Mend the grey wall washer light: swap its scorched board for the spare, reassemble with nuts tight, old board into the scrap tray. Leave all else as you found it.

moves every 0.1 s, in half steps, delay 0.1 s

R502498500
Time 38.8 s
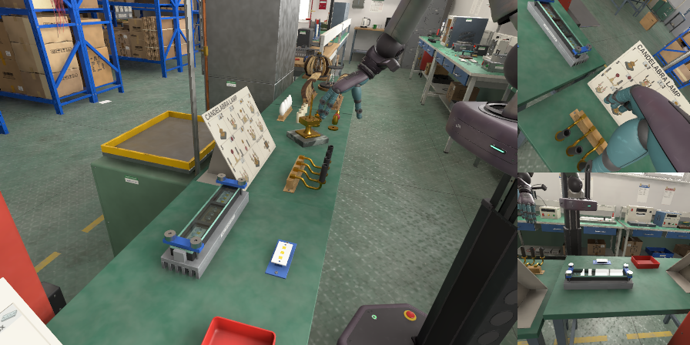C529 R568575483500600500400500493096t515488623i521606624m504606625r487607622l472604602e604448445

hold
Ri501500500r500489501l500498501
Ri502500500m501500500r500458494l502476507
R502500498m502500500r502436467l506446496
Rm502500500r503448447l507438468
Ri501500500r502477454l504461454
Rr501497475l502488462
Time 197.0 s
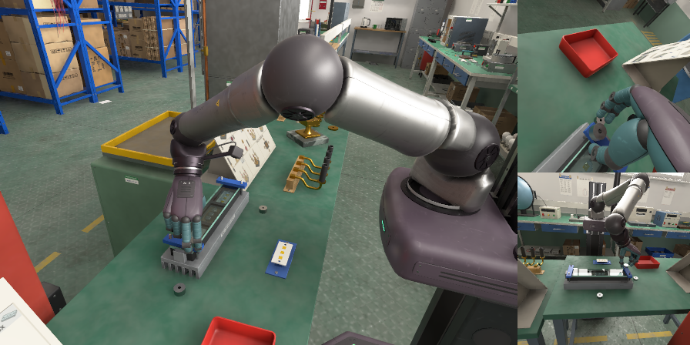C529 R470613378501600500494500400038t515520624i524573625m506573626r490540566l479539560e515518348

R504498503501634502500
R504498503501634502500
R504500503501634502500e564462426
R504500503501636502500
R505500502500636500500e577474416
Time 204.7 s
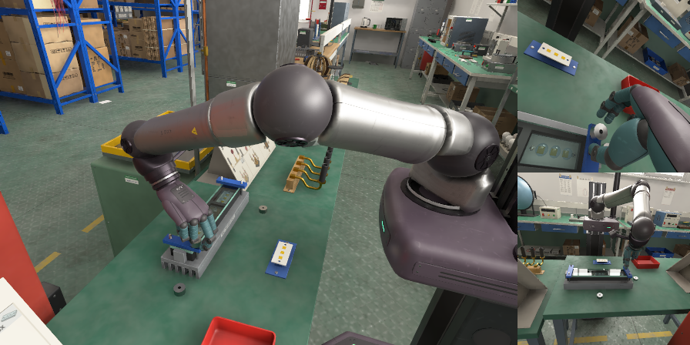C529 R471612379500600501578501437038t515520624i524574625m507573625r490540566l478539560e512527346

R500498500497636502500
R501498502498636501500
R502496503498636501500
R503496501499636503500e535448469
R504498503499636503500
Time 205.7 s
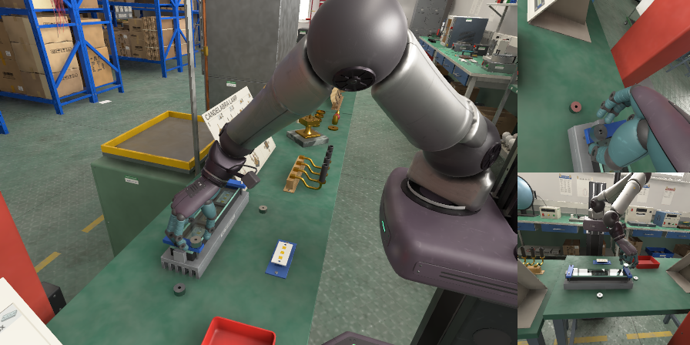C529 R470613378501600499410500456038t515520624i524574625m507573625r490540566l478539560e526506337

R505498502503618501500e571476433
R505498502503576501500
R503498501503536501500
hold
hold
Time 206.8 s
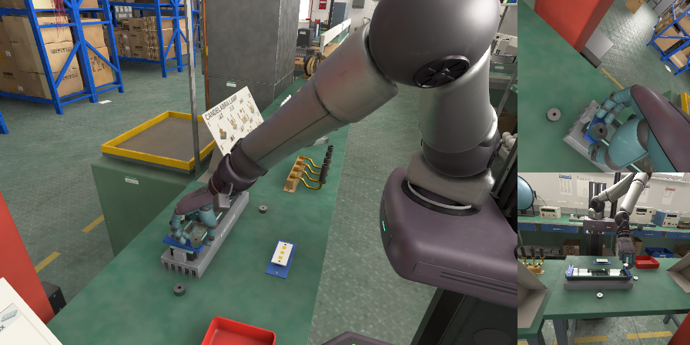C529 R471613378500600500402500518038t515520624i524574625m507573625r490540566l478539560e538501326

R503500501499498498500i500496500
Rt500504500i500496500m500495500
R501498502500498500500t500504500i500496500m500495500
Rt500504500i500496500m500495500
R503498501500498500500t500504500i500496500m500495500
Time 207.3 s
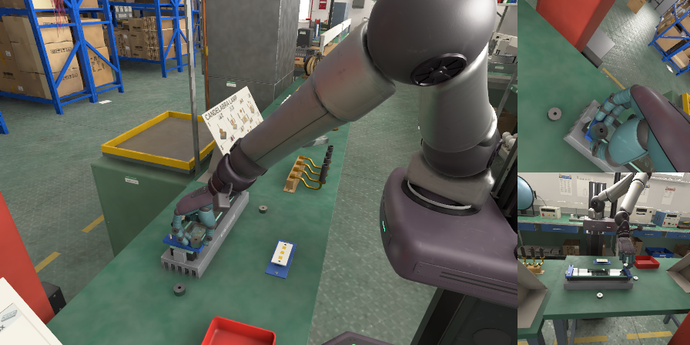C529 R471613378500600500402500517025t515526624i524568625m507566625r490540566l478539560e538501326

R504500503500492500500t500504500i500496500m500495500
R503500501500456500500t500499500i500496500m499500500
R503500501500416500500i500496500e453522535
R503500501498388501500t500503499i499500500m500497499
R504498503498378501500t500511498i499498499m500494498r500500499l500501499e430530571
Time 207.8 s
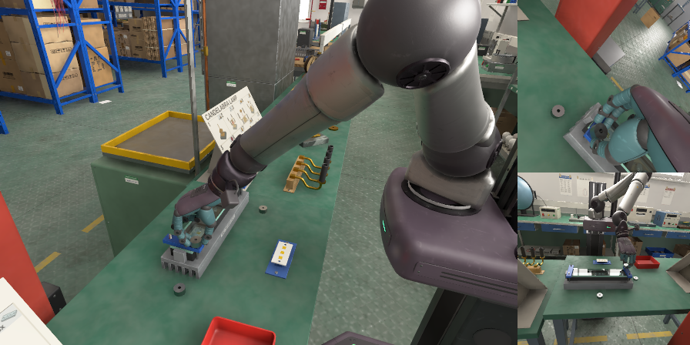C529 R470613378501600501400501496021t515527625i524563625m506564626r490540566l478539560e534503328

R505496504498374501500t501517496i499495498m500492497r500500497l501500497
R504496503497372499500t501520494i499493497m500491496
R504496503497372499500t500518494i499493498r500500497l501501497e442546564
R504496503497372499500t500518494r500500497l501501497
R503496501499370498500r500500497
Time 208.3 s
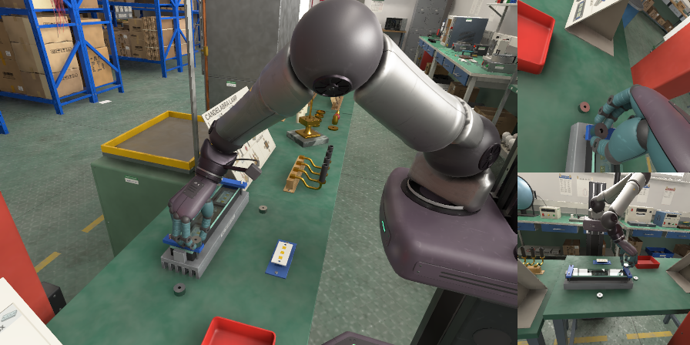C529 R470613378500600501443501418017t516530624i524562625m506562625r490540563l479539557e521510343

R503498501499366498500r500500497l500500498
R503498501499364498500
R503496501497364499500r500501497l500500498
R503496501499364498500e483552494
R503498501500364500500
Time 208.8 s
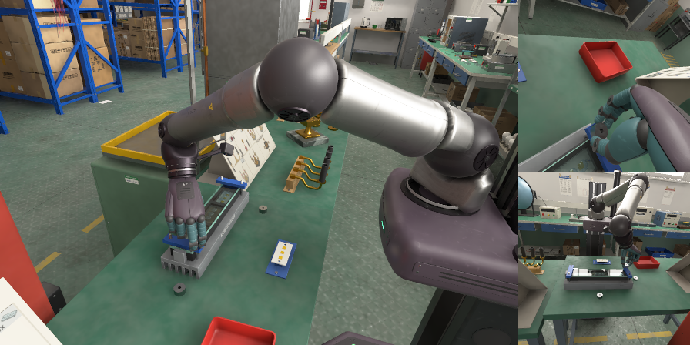C529 R471613379500600501537501407017t516530624i524562625m507562625r490540559l479540553e513520349

R503498501500362500500t499515495i499495498m499492497r499501498l500501499
R503498501500362500500t499517495i499494498m499491497
R503496501502364499500t499518494l500501499
R503496501502364499500r500502499l500501499
R502498499502362499500
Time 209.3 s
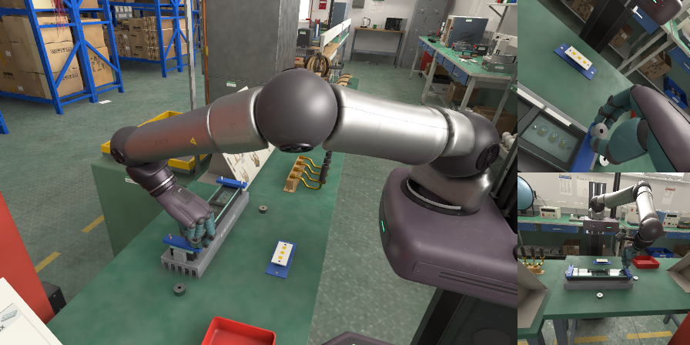C529 R471613379499600500598501482017t516530624i524562625m506562626r490541556l478541552e514527341

R503498501502362499500e566514388
R503498501502362499500e580528376
R504498500502362499500e594536373
R504498500500362500500e604528383
R504496500501362502500e604506403
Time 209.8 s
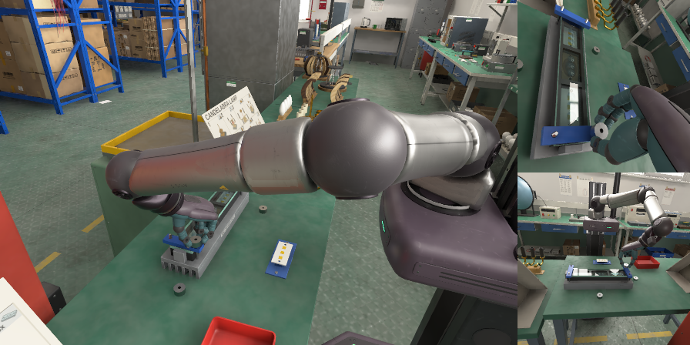C529 R470613379500600499567501574017t516530624i524562625m506562626r490543556l478542551e528530319

R503496501501362502500
R503496501502362503500
R504498503502362503500
R505498502502370503500
R505496502502408503500
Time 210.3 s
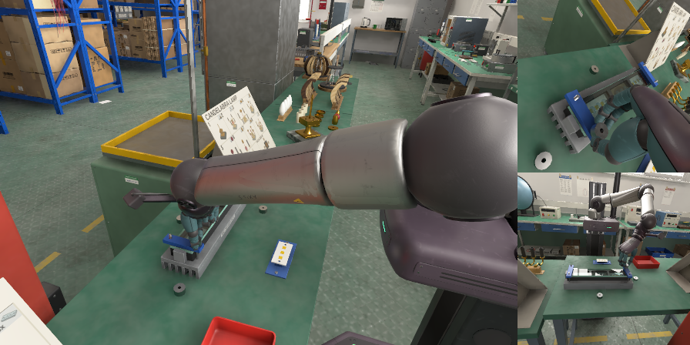C529 R470613378502600499472502596016t516530624i524562625m506562626r490543556l478542551e544521308

hold
Rt498517495i499493498m500491496
hold
R504498503499500503500t497512497i499495499m500493497
Rt498513496m500492496
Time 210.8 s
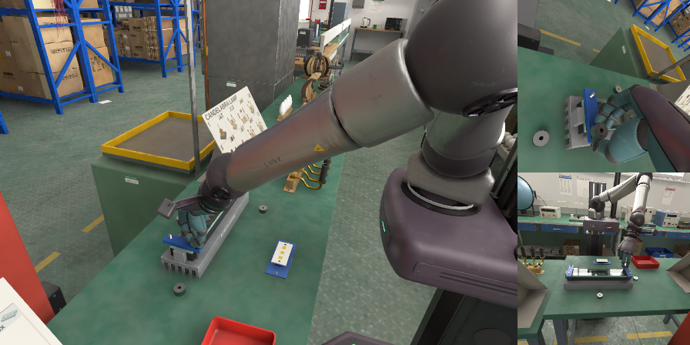C529 R470613378501600500437500577017t516531624i524562625m506562626r490543556l478542551e544505317

Rt498515495i499494498m500491496
Rt498517495i499493498m500490496
Rt499509498i499496499m500495498
R503496501t500499500i500501500m499500500
Rt500498500i500503500m500502500
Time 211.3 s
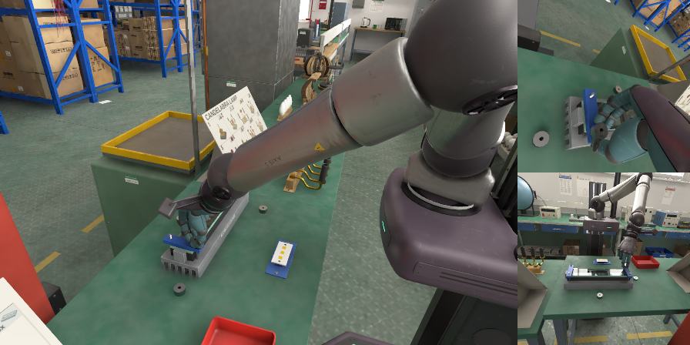C529 R470613378500600500437500577017t515530625i524562625m506562626r490543556l478542551e544505317

R503496501500502500500t500496500i500504500m500504500
R504496503500524500500t500490500i500510500m500511500r500499502l500499501
R501498502500566500500t500492500m500510500r500497503l501497503e512604427
R502498499500602500500i500506500m500506500r500498506l501498505
R501496497500624500500r500499504
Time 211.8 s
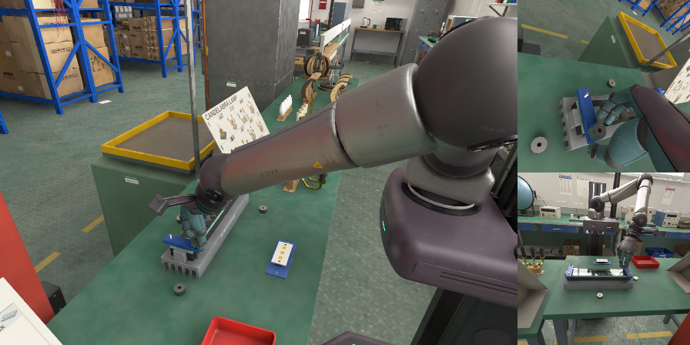C529 R471612379501600499455501589037t515521625i524572625m506573626r490541558l478540553e545511312

R503496501501632502500l500500502
R502498503502636499500r500500502l500500502
R502498503502636499500t500501500r500500502
R504498503501636497500
R504498503499636498500r500500502l500500502
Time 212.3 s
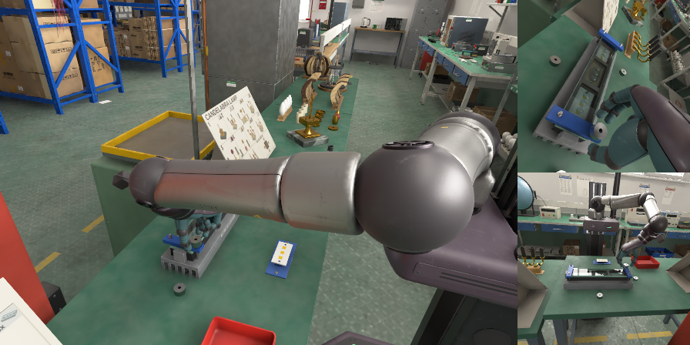C529 R470612378499600500539501592038t515520625i524573625m506573626r490541563l478539557e536535309

R504498503499636498500r500500502
R504498503497636499500r500500502
R504498503497636499500r500500502l501500501e429480610
R502496503497636499500e441446620
R502496503498636501500e455428616
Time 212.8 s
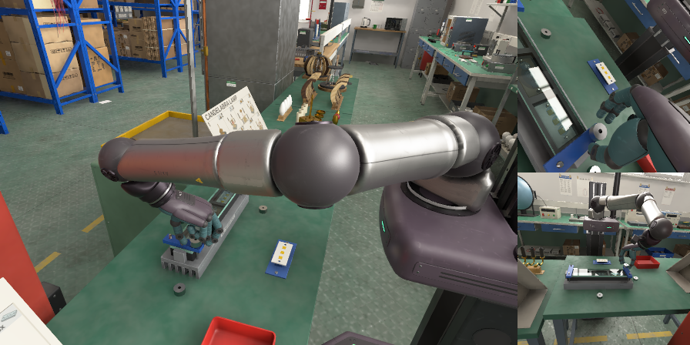C529 R471613378500600501600500507037t516521625i524573625m506573626r490541566l479539559e518538329

R501494502498636501500e471422605
R503494501498636501500
R502494499497636502500
R500496500497636502500
R500498500497636502500
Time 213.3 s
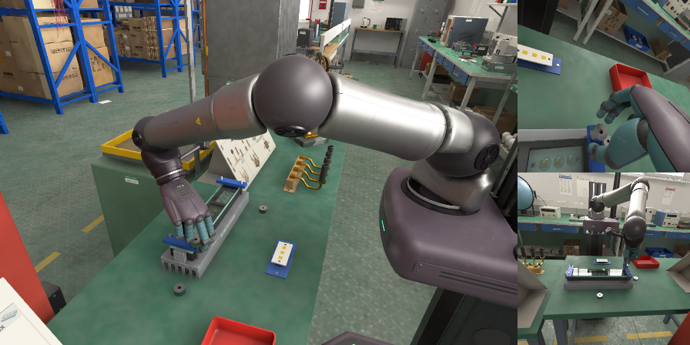C529 R471612378500600501560501420037t516521625i524573625m506573626r490541566l479539559e512524348

R501498502498636501500
R501498502498636501500
R503496501498636501500
R504498503501636502500
R504498503501634502500
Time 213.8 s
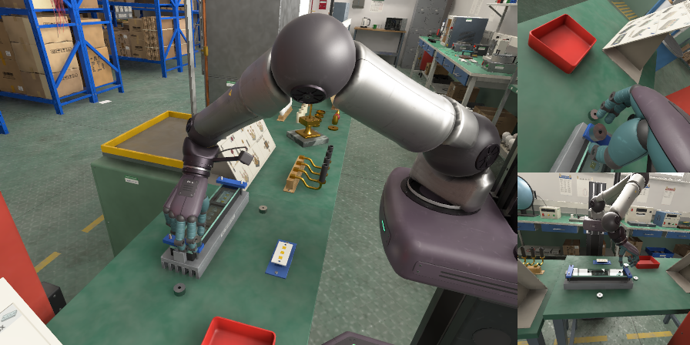C529 R470612378501600500465500406037t516521625i524573625m506573626r490541566l479539559e517513347

R504500503501634502500e560456435
R504500503501634502500
R504500503501636502500e574472418
R504500503500636500500
R506498503501612502500e563480440
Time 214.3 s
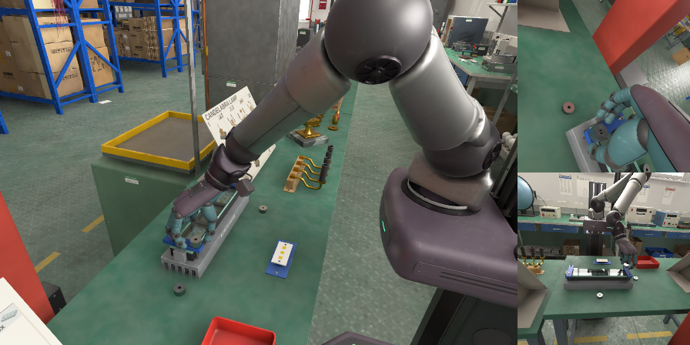C529 R470613378501600499402500478037t516521625i524573625m506573626r490541566l479539559e530503334

R505498502503568501500
R504498503503530501500
hold
hold
hold
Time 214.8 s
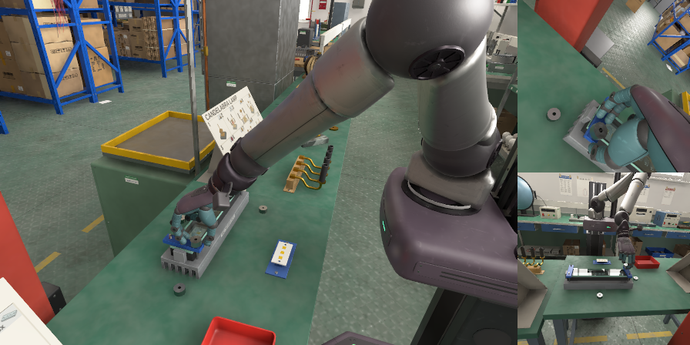C529 R471613379500600500402500519037t516521625i524573625m506573626r490541566l479539559e538500327

Rt499506500i500495500m501494500
R502498499
R503498501500498500500i500495500m500494500
Rt500505500i500495500m500494500
R503498501500498500500t500505500i500495500m500494500
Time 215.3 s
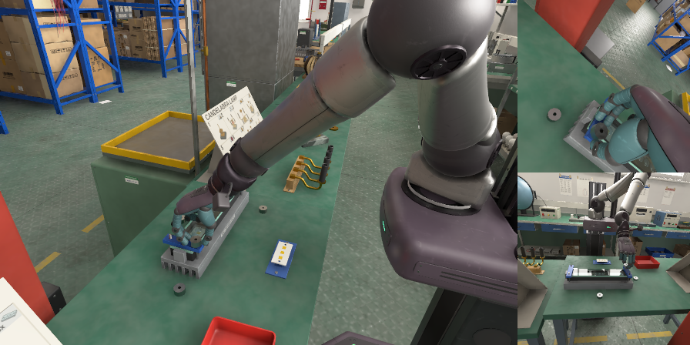C529 R471613378500600500402500518026t515526625i524568625m506567626r490541566l479539559e538500327

Rt500505500i500495500m500494499
R503498501500498500500t500500499i500495500m500499499
R503498501500490500500i500495500
R503498501500456500500t501507498i499498499m500496498e478516510
R503498501500418500500t501513497i499497498m499492497r500500497l500500498
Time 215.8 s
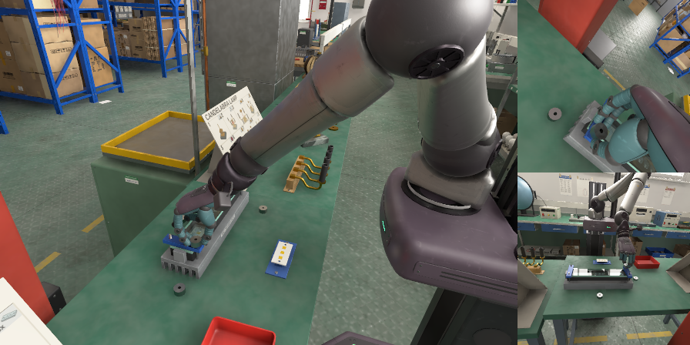C529 R471612378500600500401500516021t515528624i524563626m507564626r490541566l479539559e538500327

R502498503500390500500t501516496i499496498m499491497
R502498503498378501500r500500497l501500497e430530568
R501498502498374501500t500516496i499494499r500500497
R503498501498374501500t499518495i499494498r500500497l501501497
R503498501498374501500t499519494m500493497r500500497e444542563
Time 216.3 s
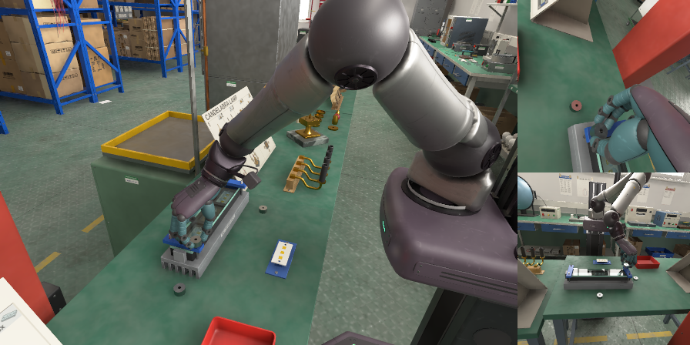C529 R470613378500600501422501438017t517530624i524562625m506562625r490540562l479539556e526505338

R503498501497374499500t498519494i499494498r500500497l500500498
R503498501497370499500l500500498
R503498501497368499500t498518494r500501497l500500498
R501498502499364498500e466560521
R503498501499364498500
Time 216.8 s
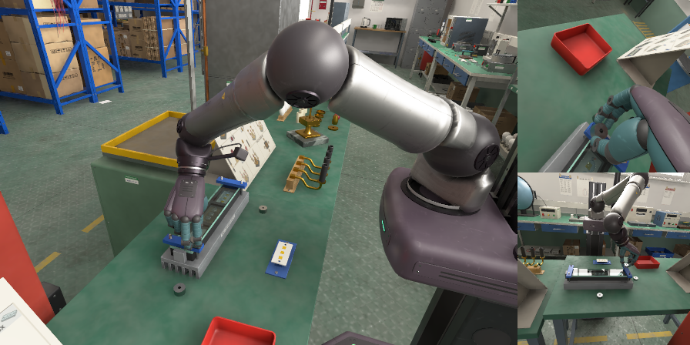C529 R471612379499600501505501400016t516530624i524562625m506562625r490541558l479540553e516514349

R502498499499362498500r499501498l500501499
R502498499499362498500
R502498499499360498500
R502498499500360500500
R502498499500360500500t498518494r500501499l500501499
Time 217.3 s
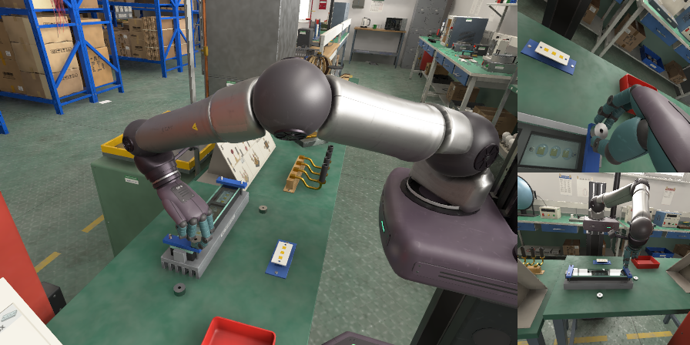C529 R470612379500600500587500452016t516530624i524562625m506562625r490542556l479541551e512525347

R502496499502362499500
R503496498502362499500
R503498498502360499500e564508389
R504498498502360499500e582536368
R504496498502360499500e596544364
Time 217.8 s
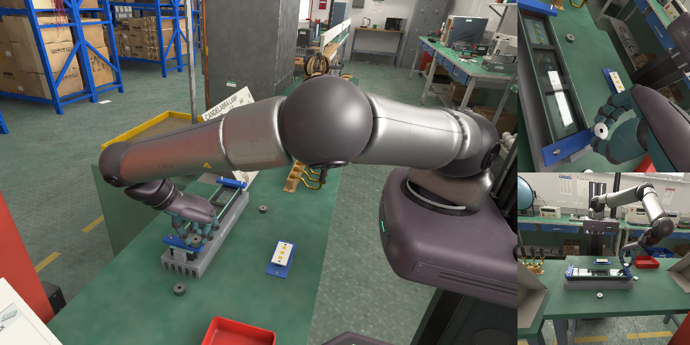C529 R470612379499600499587501549016t516530624i524562625m506562625r490543555l478542550e520526331

R503494498502360499500t497517495e604534378
R504494500503360501500
R504494500503360501500e596472431
R504494500504360503500e581442460
R505494502504364503500
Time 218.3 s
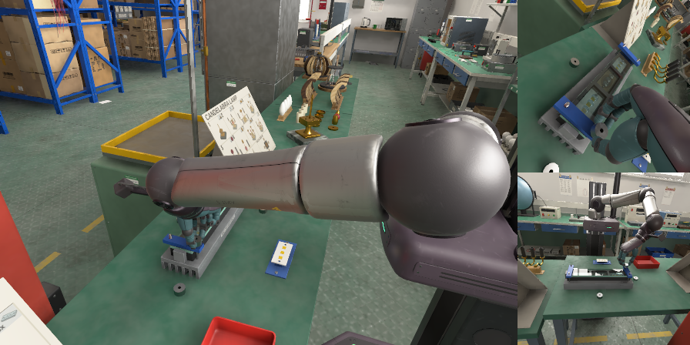C529 R470612378501600498504502600017t514531624i524562625m506563625r490543555l478542550e540529308

R505494502502372503500
R504494503502406504500
R504494503502446504500
hold
hold
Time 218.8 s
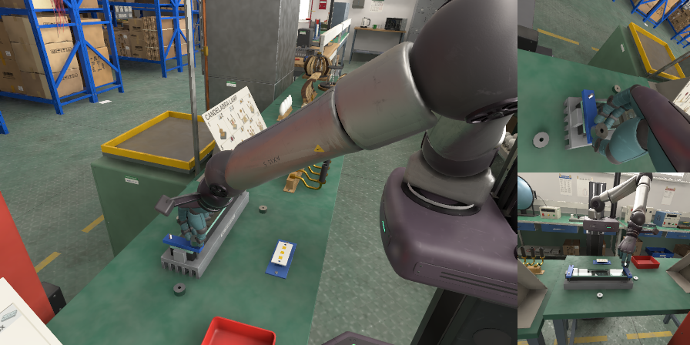C529 R470612378501600500437501578017t513531624i524562625m506564626r490543555l478542550e545506316

hold
Rt501517495i498493498m500490497
R503494501
R503484501
R503472501
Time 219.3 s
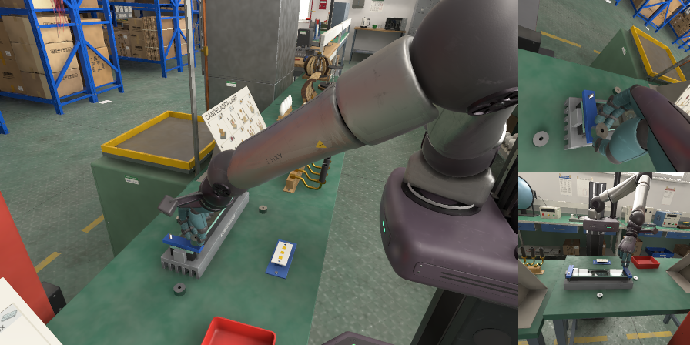C529 R471611378500600500436500577017t513531624i524562625m506564626r490543555l478542550e545504317

R503466501
R504462500500508500500
R507460496500526500500
R512464489500550500500
R519484480500576500500
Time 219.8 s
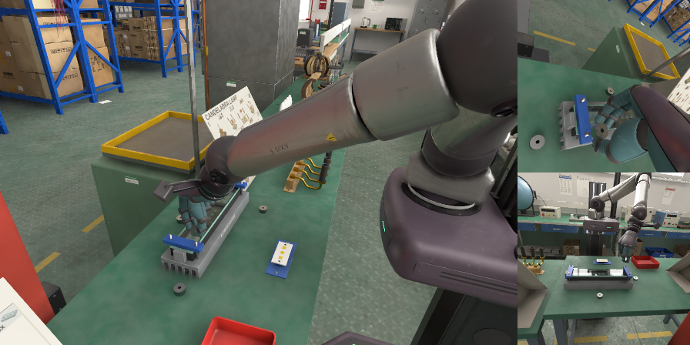C529 R471604378500600500443500582017t513531624i524562625m506564626r490543555l478542550e549504314

R523506476502594499500t502516495m500489495
R526520477502604499500
R526524477502608499500
R527526478500610500500
R527528478500610500500
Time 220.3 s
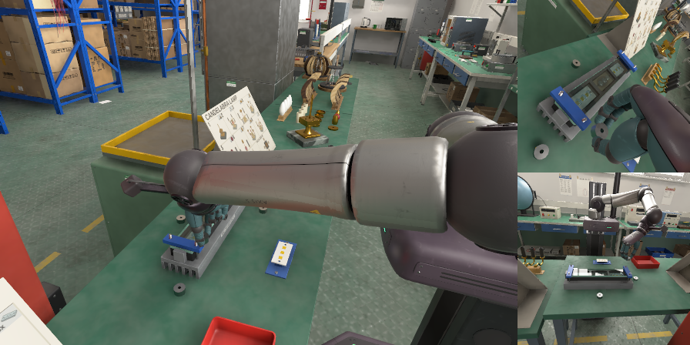C529 R476606373500600500510500600017t514531624i524562625m506563626r490543555l478542550e550527302

R526536477499610498500
R524550478499600498500
R521570484499578498500
R516586491499550498500
R510594497499526498500
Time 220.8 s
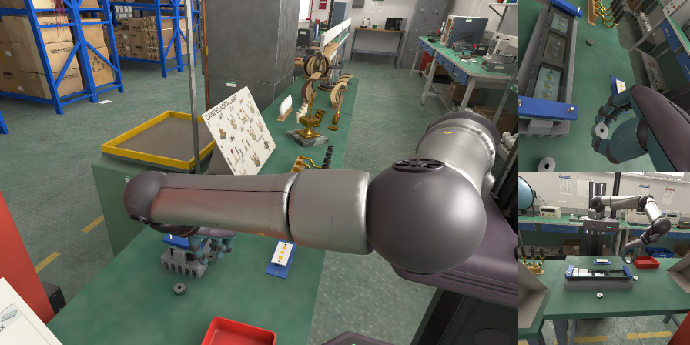C529 R480616368500600501572500570017t514531624i524562625m506563626r490543555l478542550e538538307

R504586500e483556510
R503570501e489544509
R503548501e493532504
R503526501498500501500
hold
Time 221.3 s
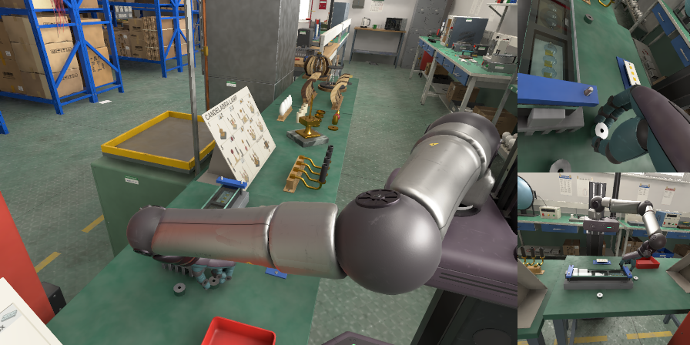C529 R481632368501600501577499564017t514531624i524562625m506563626r490543555l478542550e534549309

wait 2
Rt501514496i499493498m500492497
Rt500506499i500497499m500496499
Rt500499500i500501500m500501500
Rt500497500i500503500m500503500
Rt500496500i499505500m500505500
Rt500490500i500511500m500510500r500499504l500499503
Rt501491500m500508500
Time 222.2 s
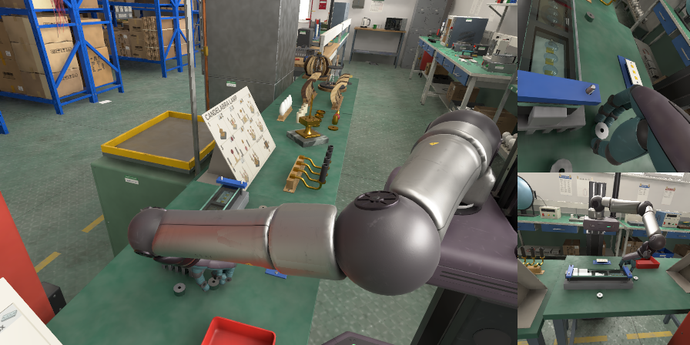C529 R481633368500600500577500564022t514528625i524565625m506566626r490543555l478542550e534549309

Rt501491499i500506500m500505499r500498507l501498506
Rt501496499i500501500m500500499r500499504l500499503
Rt501500500
Rt500502500r500500502l501499503
Rr500500502
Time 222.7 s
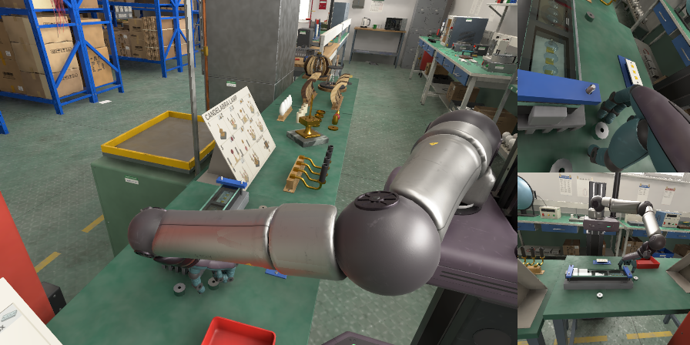C529 R481633367500600500577500564039t515519624i524573625m506573625r490541562l478540556e534549309

R501500502502500499500t500501500r500500502
Rr500500502l500500502
R501498502501500497500r500500502
R503478501501500497500
R503452501
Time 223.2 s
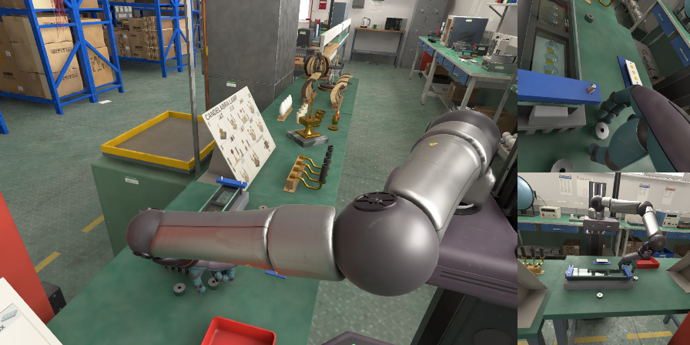C529 R480633368501600501577498564038t515520624i524573625m506573625r490540566l479539560e534550310

R501414502502502499500
R501388502502508499500
R493392508500536500500
R485412515500570500500
R478444522500596500500e423464588
